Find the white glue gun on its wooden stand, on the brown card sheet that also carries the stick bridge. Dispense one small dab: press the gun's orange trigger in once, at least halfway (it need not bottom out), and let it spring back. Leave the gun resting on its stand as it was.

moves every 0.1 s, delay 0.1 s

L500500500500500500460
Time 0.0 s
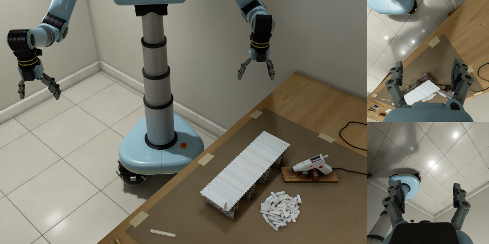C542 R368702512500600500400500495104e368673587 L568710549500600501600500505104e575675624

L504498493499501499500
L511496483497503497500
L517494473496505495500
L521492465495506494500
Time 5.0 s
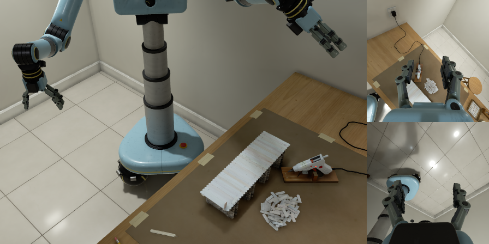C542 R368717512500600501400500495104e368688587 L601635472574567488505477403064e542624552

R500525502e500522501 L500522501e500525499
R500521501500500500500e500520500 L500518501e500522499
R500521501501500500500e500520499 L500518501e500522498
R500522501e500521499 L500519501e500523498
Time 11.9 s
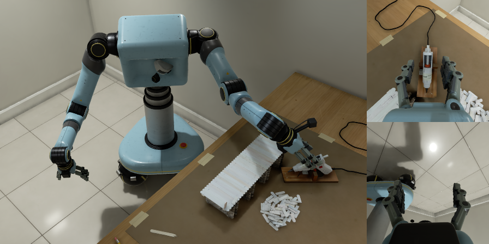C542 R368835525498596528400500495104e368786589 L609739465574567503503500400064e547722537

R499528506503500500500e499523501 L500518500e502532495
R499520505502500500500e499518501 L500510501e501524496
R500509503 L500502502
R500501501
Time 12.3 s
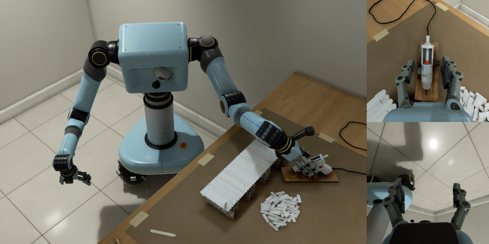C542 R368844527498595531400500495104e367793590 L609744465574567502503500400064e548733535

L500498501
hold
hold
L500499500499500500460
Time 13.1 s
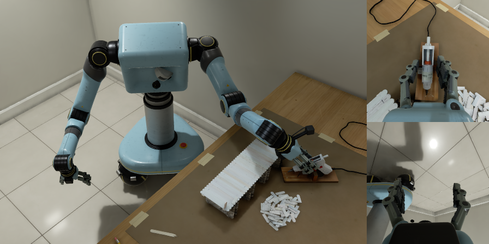C542 R368844527498595531400500495104e368793590 L609744465574567502503500400029e548733535

hold
L500499500
hold
L500498500
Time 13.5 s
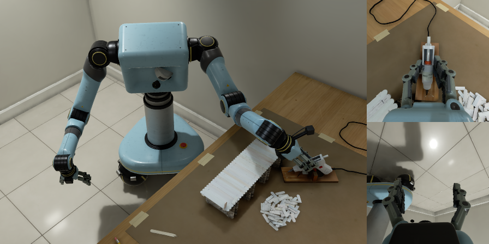C542 R368844527498595531400500495104e368793590 L609744465574567502503500400025e548732535

L501492501
L504484501
L510479501
L517478500500501500500
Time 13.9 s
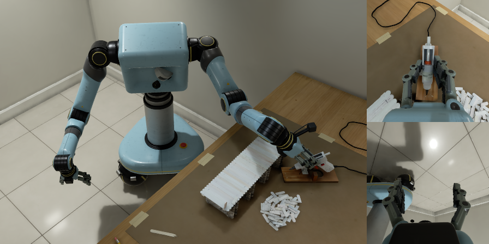C542 R368844527498595531400500495104e368793590 L611738465574567503503500400025e549727535

L526481499500505501500
L533487499499509503500
L534495498499512504500
L532501498499514504500
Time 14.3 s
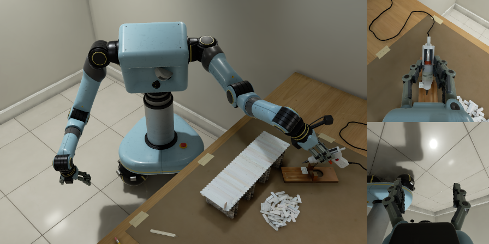C542 R368844527498595531400500495104e368793590 L624733464571570494492500400025e556720537

L529507498499514504500
L526511499499512504500
L520514499499508502500
L514516499500504501500
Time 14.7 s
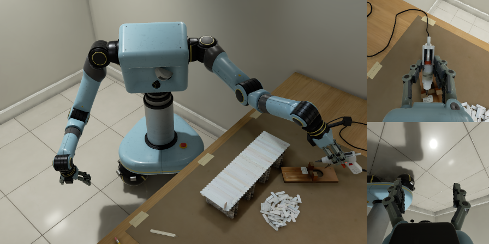C542 R368843527498595531400500495104e368793590 L635737464565574482476498403025e564722541

L509516499
L505513500
L502510501
L501507501
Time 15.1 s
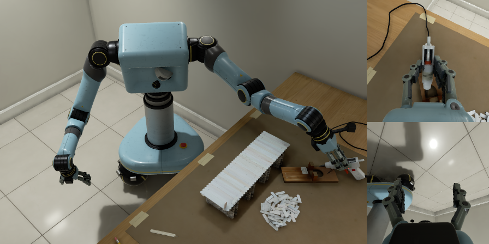C542 R368844527498595531400500495104e368793590 L638744463565574482474498403025e565723542

L501503500
hold
hold
L500501500500501500539
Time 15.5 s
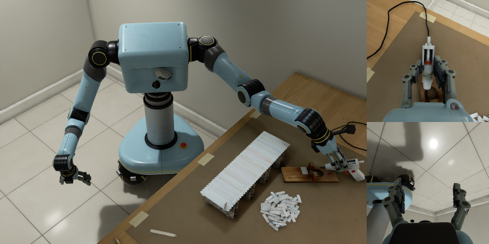C542 R368844527498595531400500495104e368793590 L638745463565574482475498403025e565723542

hold
L500500501
hold
hold
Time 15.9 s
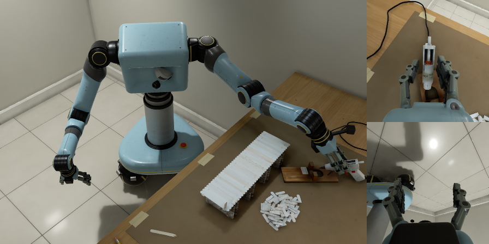C542 R368844527498595531400500495104e368793590 L638745463565574481474498404058e566724542

hold
L500498500
L501489502
L501480503499499501500
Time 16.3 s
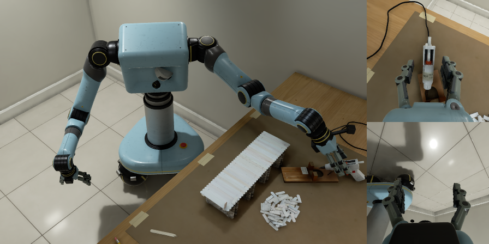C542 R368844527498595531400500495104e368793590 L639743464565574481474498404064e566723542

L503477506497498503500
L504480508495497506500
L505486509492496509500
L505491509491494512500
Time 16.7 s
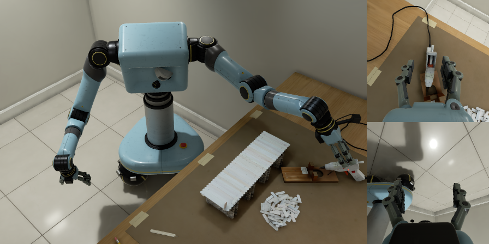C542 R368844527498595531400500495104e368793590 L640735466559577478479489403064e568718543

L505495508490494513500
L504496507490494513500
L504498506490494513500
L503499506489494514500
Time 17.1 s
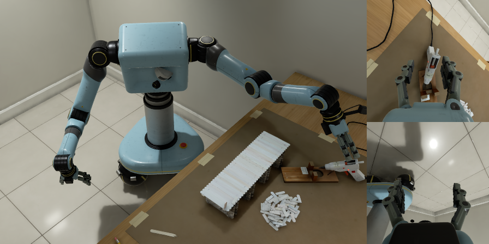C542 R368844527498595531400500495104e368793590 L642733469546584471492471405064e573715546

L504500506489494514500
L504501505490494513500
L503501505490494513500
L503502505490494513500
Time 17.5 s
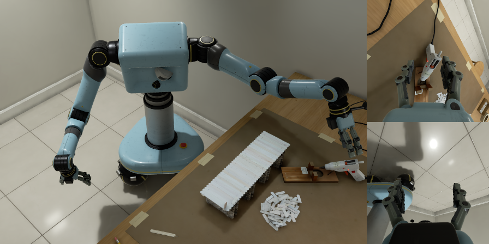C542 R368844527498595531400500495104e368793590 L643734471532586461508457410064e579715551

L504503504490494513500
L504503503489494513500
L503504503489494513500
L503504503490494513500
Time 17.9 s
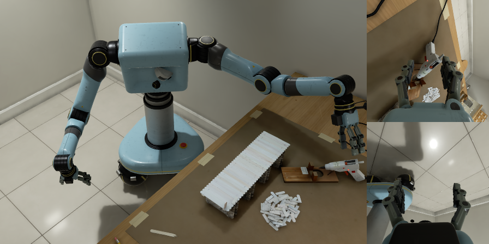C542 R368844527498595531400500495104e368793590 L645735473519584450525446420064e584718555

L503504502490494513500
L503505501490494513500
L503506501490494513500
L503506501489493513500
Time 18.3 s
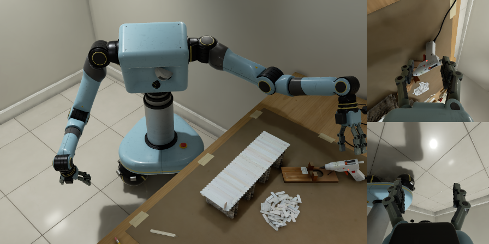C542 R368844527498595531400500495104e368793590 L646737473509578439543442431064e589722560

L502507500489494514500
L503507499489494513500
L503507499490494512500
L502507499491495512500
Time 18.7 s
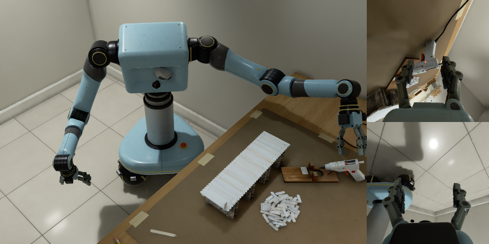C542 R368844527498595531400500495104e368793590 L647741473501569427561442446064e593728566

L502508498491495511500
L501508498492495510500
L501508498493496508500
L500506497494497507500
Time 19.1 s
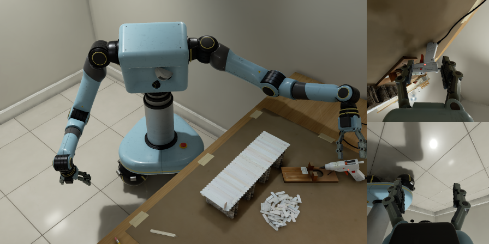C542 R368844527498595531400500495104e368793590 L648744472497559419573446457064e595733570

L500506496495497506500
L500506497496498505500
L500504499498499503500
L500500500499499501500
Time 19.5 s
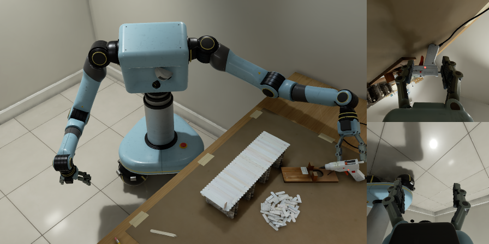C542 R368844527498595531400500495104e368793590 L648747470495554416578450463064e595735571

hold
hold
L499501495
L498501490500499500500
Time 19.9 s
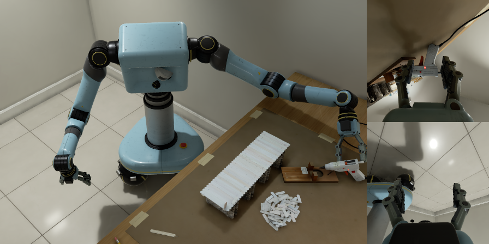C542 R368843527498595531400500495104e368793590 L648747470495554416578450463064e595735571

L497502488
L499504489500498500500
L499505489500497500500
L499505490
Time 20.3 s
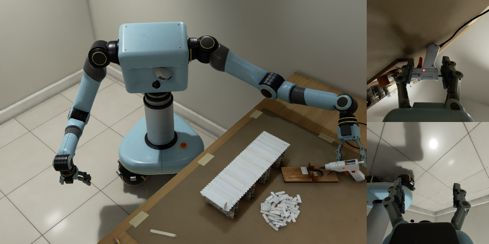C542 R368844527498595531400500495104e368793590 L647749464497554416579450465064e592733566

L499504492500498499500
L499503493
L500503495500498500500
L500501497
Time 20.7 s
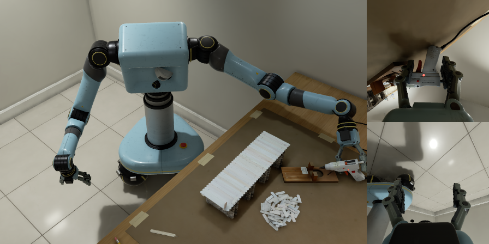C542 R368844527498595531400500495104e368793590 L647750461500554416580450467064e590732564

hold
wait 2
L500500500
L500500500500500500479
hold
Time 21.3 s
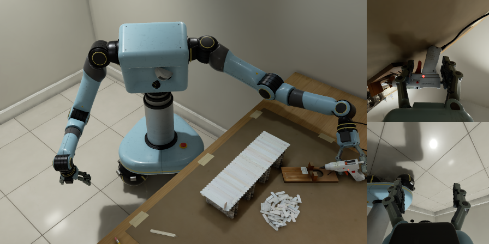C542 R368844527498595531400500495104e368793590 L647751461500554416580450468064e590732563

hold
hold
hold
hold
